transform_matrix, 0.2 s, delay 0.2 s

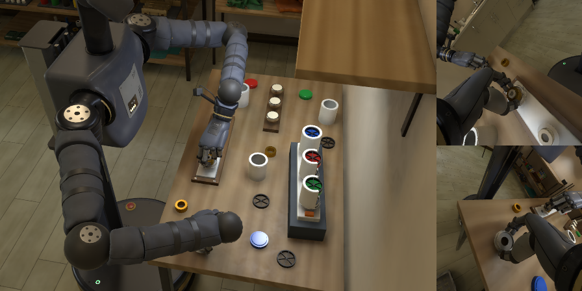R 393 -290 25, -1 1 -100, -64 77 2, 45, tips 17 14 124, 24 74 125, 6 74 125, -10 43 56, -22 42 51. L 350 -14 61, 0 0 -100, 28 96 0, 31, tips 20 -24 124, 23 -72 126, 5 -68 125, -9 -40 59, -22 -40 54. Base. Camera 572 -934 1075, -14 69 -71, 98 21 0
right matrix: -0.769 -0.639 -0.012 0.393 -0.639 0.769 0.011 -0.290 0.002 0.016 -1.000 0.025; gripper: 0.045; thumb: 0.017 0.014 0.124; index: 0.024 0.074 0.125; middle: 0.006 0.074 0.125; ring: -0.010 0.043 0.056; little: -0.022 0.042 0.051
left matrix: -0.959 0.284 0.003 0.350 0.284 0.959 -0.005 -0.014 -0.005 -0.004 -1.000 0.061; gripper: 0.031; thumb: 0.020 -0.024 0.124; index: 0.023 -0.072 0.126; middle: 0.005 -0.068 0.125; ring: -0.009 -0.040 0.059; little: -0.022 -0.040 0.054
base: 0.000 0.000 0.000

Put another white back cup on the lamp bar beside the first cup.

right matrix: -0.774 -0.632 -0.014 0.389 -0.633 0.774 0.020 -0.263 -0.001 0.024 -1.000 0.043; gripper: 0.030; thumb: 0.017 0.029 0.122; index: 0.024 0.066 0.124; middle: 0.006 0.067 0.123; ring: -0.011 0.043 0.056; little: -0.021 0.042 0.051
left matrix: -0.957 0.289 0.002 0.347 0.289 0.957 -0.002 -0.008 -0.003 -0.002 -1.000 0.081; gripper: 0.045; thumb: 0.018 -0.018 0.124; index: 0.023 -0.077 0.126; middle: 0.006 -0.078 0.125; ring: -0.010 -0.040 0.061; little: -0.021 -0.039 0.056
